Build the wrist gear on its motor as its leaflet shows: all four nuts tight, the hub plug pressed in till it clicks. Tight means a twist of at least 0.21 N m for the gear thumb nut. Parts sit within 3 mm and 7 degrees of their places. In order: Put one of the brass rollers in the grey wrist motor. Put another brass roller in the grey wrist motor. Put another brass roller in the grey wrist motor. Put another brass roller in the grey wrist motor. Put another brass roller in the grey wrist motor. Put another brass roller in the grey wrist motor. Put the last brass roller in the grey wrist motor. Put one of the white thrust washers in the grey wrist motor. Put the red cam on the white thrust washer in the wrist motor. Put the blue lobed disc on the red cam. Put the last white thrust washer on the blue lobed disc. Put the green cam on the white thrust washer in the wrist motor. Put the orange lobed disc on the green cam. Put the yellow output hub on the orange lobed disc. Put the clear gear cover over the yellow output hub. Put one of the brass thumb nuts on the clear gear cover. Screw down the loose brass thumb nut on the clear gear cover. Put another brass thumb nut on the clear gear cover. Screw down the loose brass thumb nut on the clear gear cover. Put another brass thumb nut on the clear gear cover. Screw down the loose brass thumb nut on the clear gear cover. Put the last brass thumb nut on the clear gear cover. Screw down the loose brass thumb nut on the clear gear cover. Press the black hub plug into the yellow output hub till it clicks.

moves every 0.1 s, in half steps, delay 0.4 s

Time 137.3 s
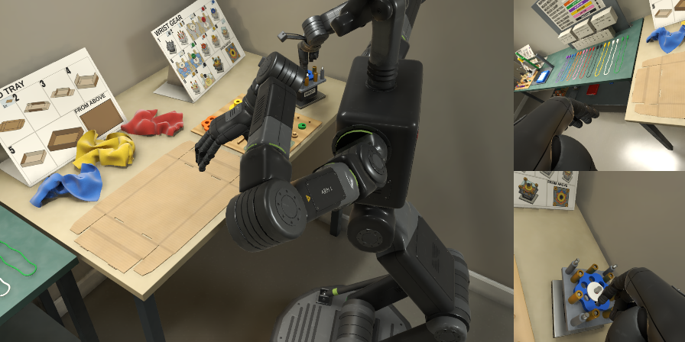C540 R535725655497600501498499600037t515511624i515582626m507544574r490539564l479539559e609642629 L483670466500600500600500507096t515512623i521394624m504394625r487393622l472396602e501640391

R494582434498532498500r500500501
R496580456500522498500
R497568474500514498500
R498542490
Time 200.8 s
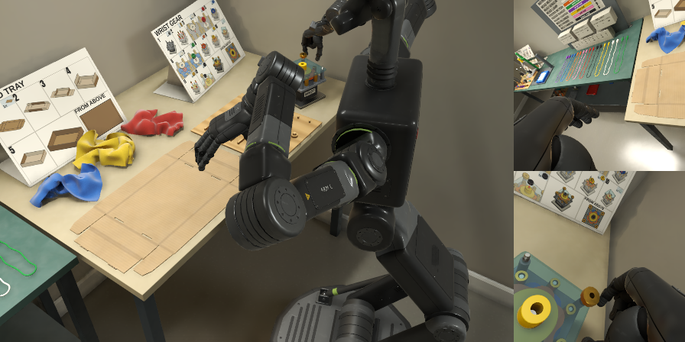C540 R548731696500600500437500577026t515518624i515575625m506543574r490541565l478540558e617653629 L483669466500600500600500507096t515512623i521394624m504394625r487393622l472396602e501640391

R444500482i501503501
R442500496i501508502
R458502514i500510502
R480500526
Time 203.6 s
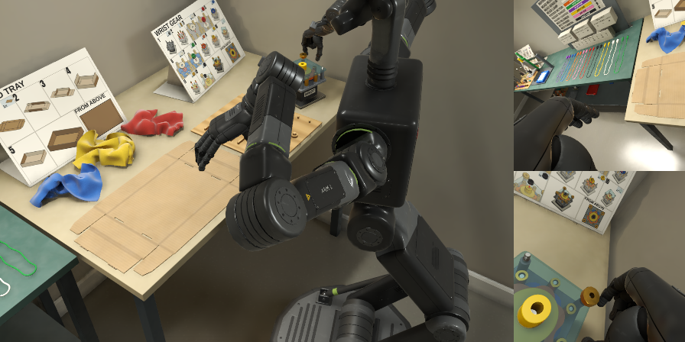C540 R547731696500600500436500577026t515518624i515576626m506543574r490540566l478539560e615653630 L483669466500600500600500507096t515512623i521394624m504394625r487393622l472396602e501640391

R444500484
R443500498i501508501
R456502514i500510501
R480502526
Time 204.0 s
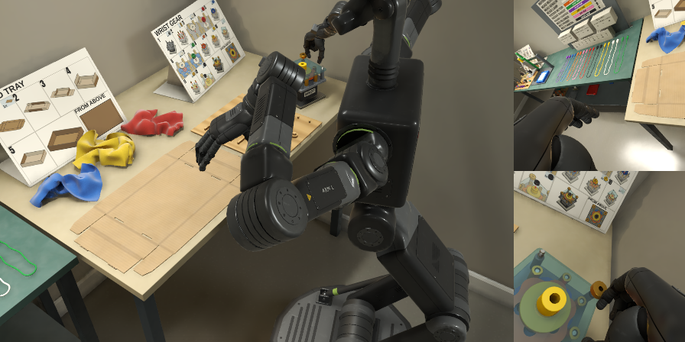C540 R546731691500600500437500578024t515518624i514571625m506543574r490540566l478539560e618651628 L483669466500600500600500507096t515512623i521394624m504394625r487393622l472396602e501639391

R503498530i499500500
R527496528
R538496521i500498500
R547498510
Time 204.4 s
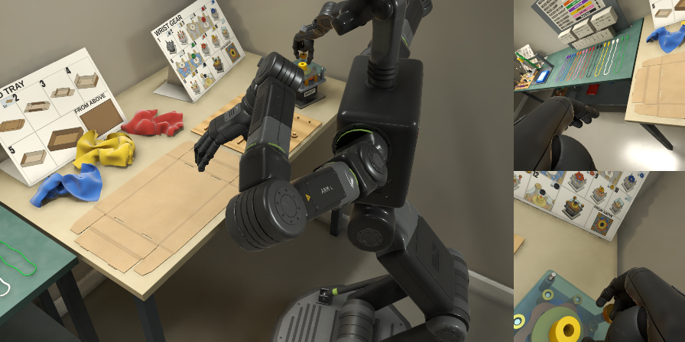C540 R536731692500600500436500577027t515518624i515577626m506543574r490540566l478539560e612655632 L482670466500600500600500507096t515512623i521394624m504394625r487393622l472396602e501639391

R547498500i500494499
R534498484i500493499
R515496473i500496499
R492498467i500499500
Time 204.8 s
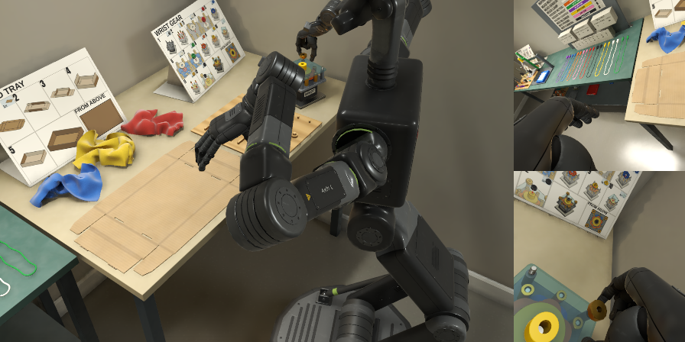C540 R542731697499600500436500577029t515518624i515581626m506543574r490540566l478539560e613655631 L483669466500600500600500507096t515512623i521394624m504394625r487393622l472396602e501639391

R472498468i500501500
R455500476i500501501
R444500482i501503501
R443502498i501508501
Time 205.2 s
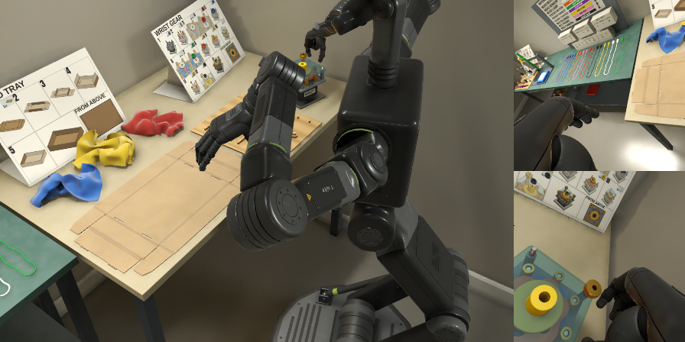C540 R548731693500600500437500577025t515518624i515574625m506543574r490540566l478539560e618650628 L483669466500600500600500507096t515512623i521394624m504394625r487393622l472396602e501639391

R455502512i500510501
R476502513i500504500
R492498503i499500500
Ri500498500
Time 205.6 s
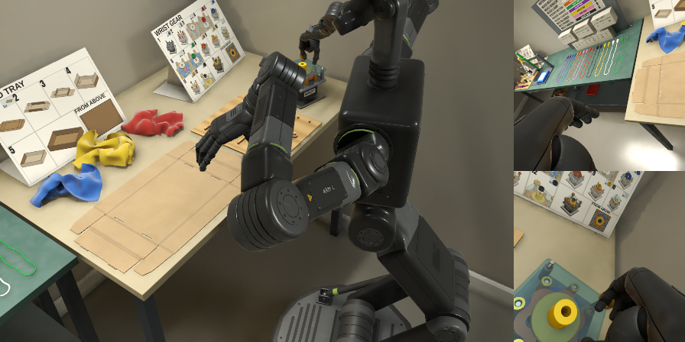C540 R539731689500600500436500577025t515518624i516573625m506543574r490540566l478539560e614652630 L483670465500600500600500507096t515512623i521394624m504394625r487393622l472396602e501639391

hold
Ri500499500
hold
hold
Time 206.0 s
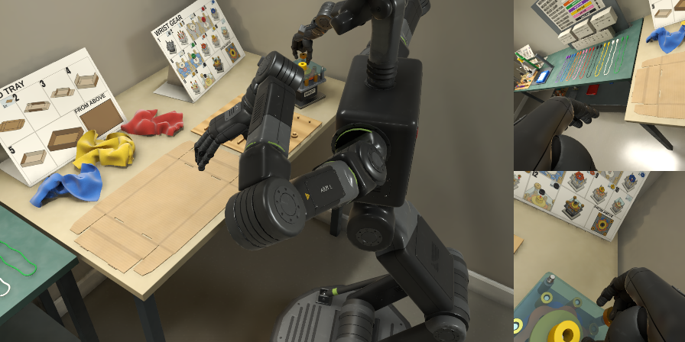C540 R536731691500600500436500577026t515518624i515576625m506543574r490540566l478539560e612654631 L483669466500600500600500507096t515512623i521394624m504394625r487393622l472396602e501639391

hold
R496498499
hold
hold
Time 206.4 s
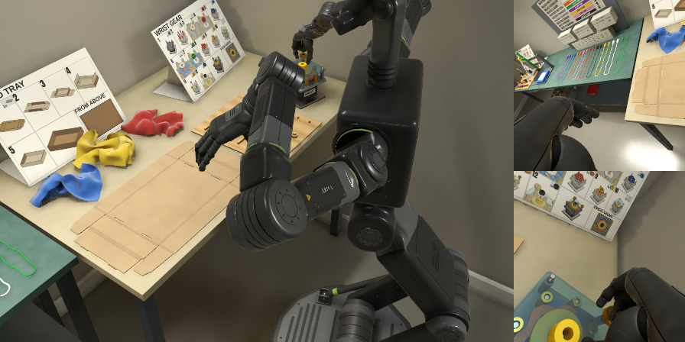C540 R537731691500600500436500577026t515518624i515576625m506543574r490540566l478539560e612654631 L483669466500600500600500507096t515512623i521394624m504394625r487393622l472396602e501639391

hold
R504498511
R511496525
R526496530
R537498524
R549498511
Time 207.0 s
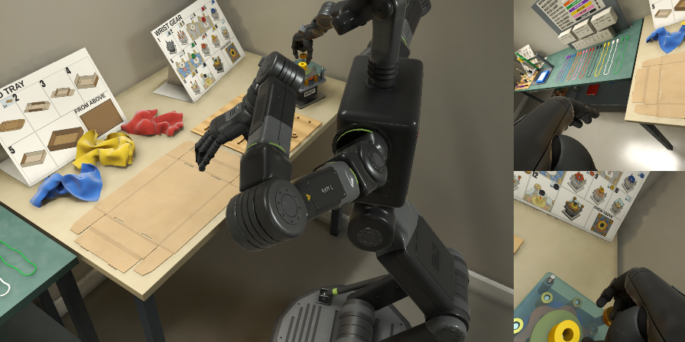C540 R536731691500600500436500577026t515518624i515576625m506543574r490540566l478539560e612654631 L483669466500600500600500507096t515512623i521394624m504394625r487393622l472396602e501639391

R549498499i500495500
R536498483i500493500
R515496473
R490498469i500499500
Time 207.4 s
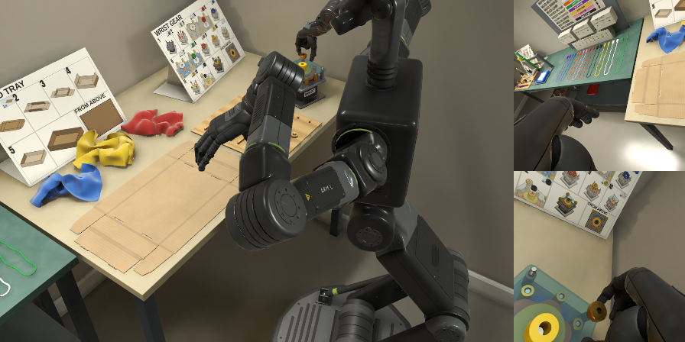C540 R541731697499600500436500577028t515518624i515580626m506543574r490540566l478539560e613654631 L482670466500600500600500507096t515512623i521394624m504394625r487393622l472396602e501639391

R472498468i500501500
R457500475500500498500
R444500482i501504500
R443500498i500508501
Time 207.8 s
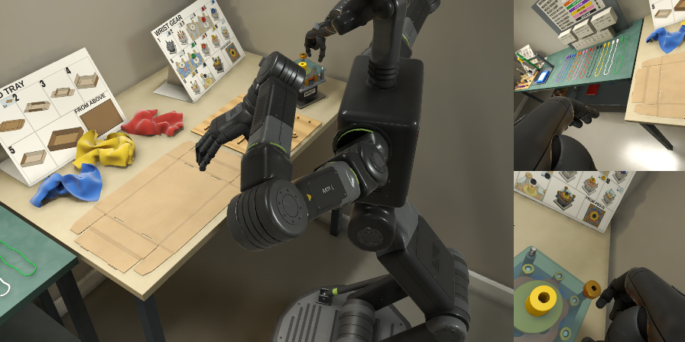C540 R548731694499600500436500577025t515518624i515574626m506543574r490540566l478539560e617651628 L483669466500600500600500507096t515512623i521394624m504394625r487393622l472396602e501639391

R458502514i500510501
R482500526i500503500
R505498530
R525496528i500498500
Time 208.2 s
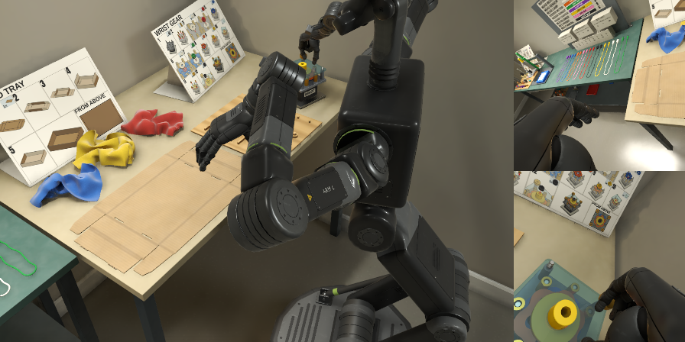C540 R541731689500600500437500577023t515518624i516570625m506543574r490540566l478539560e615650629 L483669465500600500600500507096t515512623i521394624m504394625r487393622l472396602e500639391

R538498521
R547498512 L497500496
R547498500i499495500
R533498482i500494499
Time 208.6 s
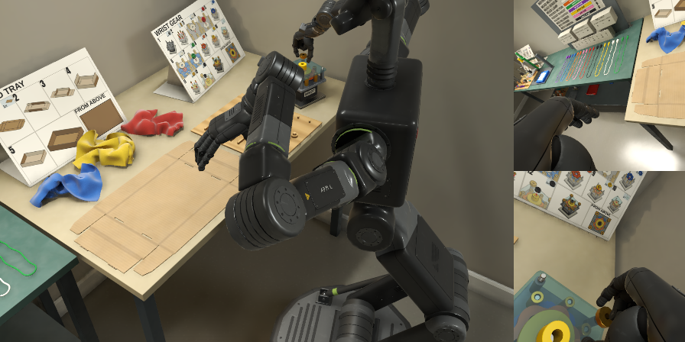C540 R539731695500600500436500577027t515518624i516577625m506543574r490540566l478539560e612654632 L483669466500600500600500507096t515512623i521394624m504394625r487393622l472396602e501639391

R515496473e520490486
R492498467i500499500e511492492
R472498468i500501500
R457500475
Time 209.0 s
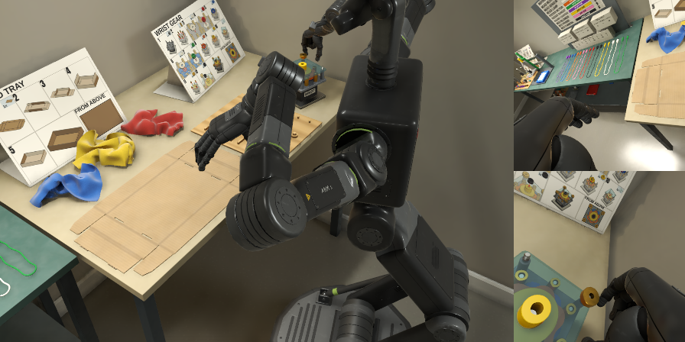C540 R547731697500600500436500577026t515518624i515576626m506543574r490540566l478539560e614652630 L483669466500600500600500507096t515512623i521394624m504394625r487393622l472396602e501639391

R444500484
R443500498i500507501
R456502514i500510502
R480502526
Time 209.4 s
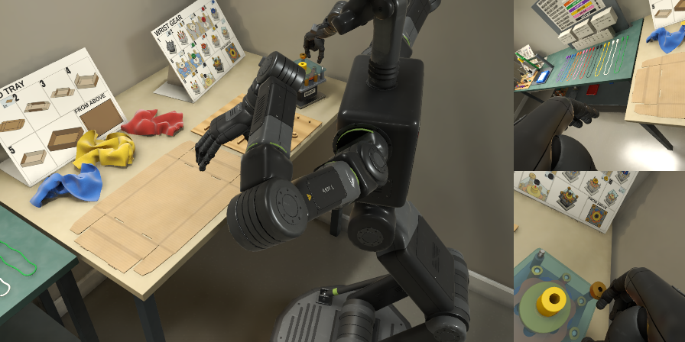C540 R546731691501600500437500578024t515518624i515571625m506543574r490540566l478539560e617649628 L483669466500600500600500507096t515512623i521394624m504394625r487393622l472396602e501639391

R503498530i500501500
R527496528i500498500
R538496521
R547496510
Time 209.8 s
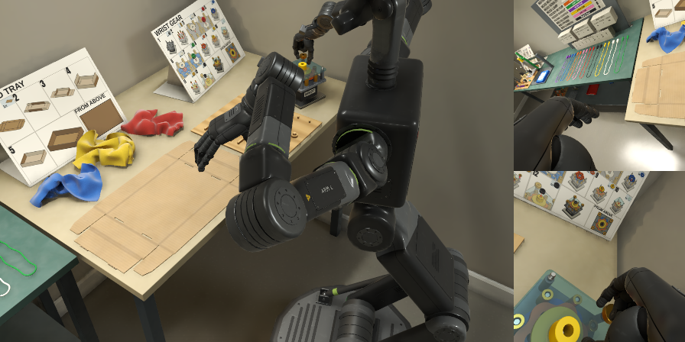C540 R537731691500600500436500577026t515518624i515577626m506543574r490540566l478539560e612653631 L482670466500600500600500507096t515512623i521394624m504394625r487393622l472396602e501639391

R546498498i500495499
R532498484i500494499
R514498475
R492500467i499500500
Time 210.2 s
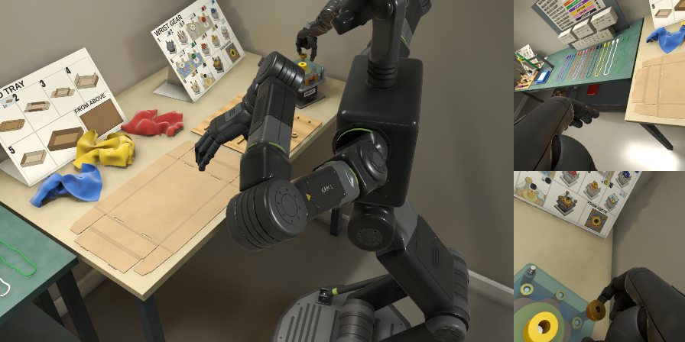C540 R542731697500600500436500577028t515518624i515580626m506543574r490540566l478539560e612653631 L483669466500600500600500507096t515512623i521394624m504394625r487393622l472396602e501639391

R472498468i500501500
R455498476
R442498482
R442500496i501508501
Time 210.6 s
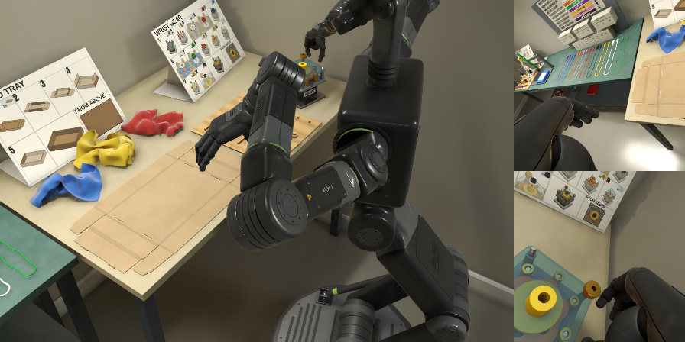C540 R548731694500600500436500577026t515518624i515574625m506543574r490540566l478539560e616650628 L483669466500600500600500507096t515512623i521394624m504394625r487393622l472396602e501639391

R458502514i500510502
R482502526i500504501
R503498530i499500500
R525496528i500498500
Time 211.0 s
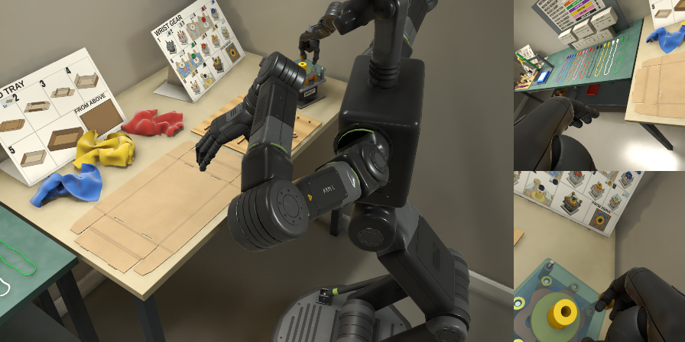C540 R541731689500600500437500577023t515518624i516570624m506543574r490540566l478539560e615650629 L483669465500600500600500507096t515512623i521394624m504394625r487393622l472396602e501639391

R538496521
R547498512i500498500
R547498500i500494499
R533498482i500494499
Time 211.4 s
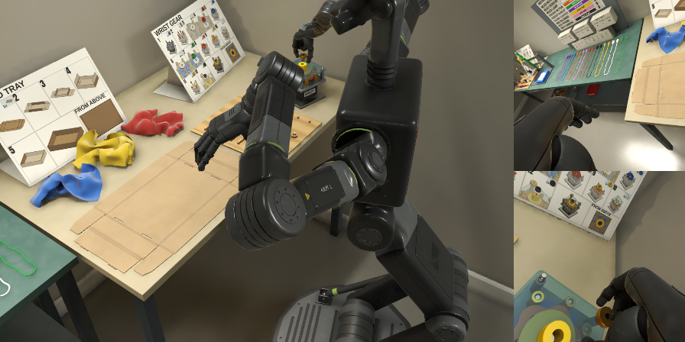C540 R538731695500600500436500577027t515518624i515577626m506543574r490540566l478539560e611653632 L483669466500600500600500507096t515512623i521394624m504394625r487393622l472396602e501639391

R515496473
R490498467i499500500
R472498468i500501500
R455500476
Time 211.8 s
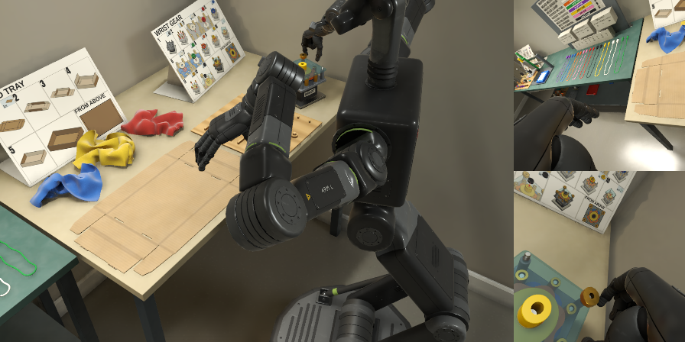C540 R547731696500600500436500577026t515518624i515576625m506543574r490540566l478539560e614651630 L483669466500600500600500507096t515512623i521394624m504394625r487393622l472396602e501639391

R444500484i501503501
R443500498i501508502
R456502514i500510502
R482502526
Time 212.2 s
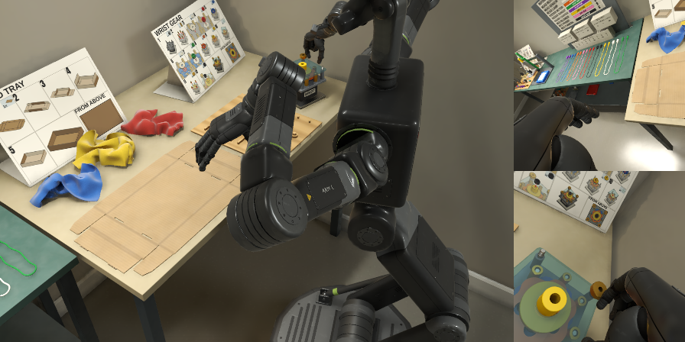C540 R546731691501600500437500578024t515518624i514571624m506543574r490540566l478539560e616648628 L483669466500600500600500507096t515512623i521394624m504394625r487393622l472396602e501639391

R503498530i500500499
R527496528i500498499
R538496521
R547496512i499498500
